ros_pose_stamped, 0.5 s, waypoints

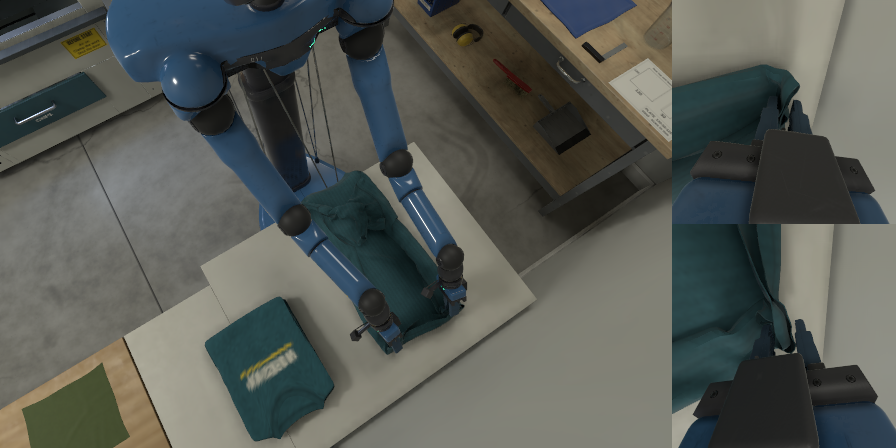R 789 -81 38, 61 6 -79, 79 9 61, 30. L 797 137 39, 60 -13 -79, 77 -16 62, 19. Base. Camera 685 -229 1243, -26 16 -95, 52 85 0
right_pose: {position: {x: 0.7893, y: -0.0809, z: 0.0383}, orientation: {x: 0.632, y: 0.704, z: 0.239, w: 0.219}}
right_gripper: {position: 0.0304}
left_pose: {position: {x: 0.7971, y: 0.1367, z: 0.0387}, orientation: {x: 0.735, y: 0.595, z: 0.206, w: 0.253}}
left_gripper: {position: 0.0187}
base: {forward: 0.0000, left: 0.0000, turn_left: 0.000}

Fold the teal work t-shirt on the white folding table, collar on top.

right_pose: {position: {x: 0.8377, y: -0.0824, z: 0.0690}, orientation: {x: 0.625, y: 0.696, z: 0.261, w: 0.237}}
left_pose: {position: {x: 0.8423, y: 0.1372, z: 0.0689}, orientation: {x: 0.727, y: 0.588, z: 0.223, w: 0.275}}
left_gripper: {position: 0.0301}
base: {forward: 0.0001, left: 0.0002, turn_left: 0.000}
